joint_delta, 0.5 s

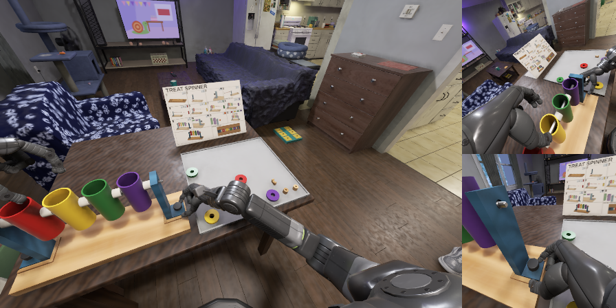R joints 25 25 -36 117 30 -60 62, 454 -4 57, -1 68 -73, 100 2 0, 23, tips 15 22 124, 15 77 126, 6 43 74, -10 40 66, -22 39 60. L joints 75 64 -42 106 98 -80 9, 467 254 292, -10 -22 -97, -82 57 -5, 60, tips 15 -9 125, 24 -84 126, 6 -85 126, -10 -40 66, -22 -39 60. Torso joints 234. Base. Head -21 37. Camera 122 -30 579, 68 -29 -67, -36 -93 4

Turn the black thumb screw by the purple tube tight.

R518465503432526551482498t500500500i500495499m500500499r500500500l501501499 L499501500498501500498501t500500500i500500500m500500500r500500500l500500500 B500500500
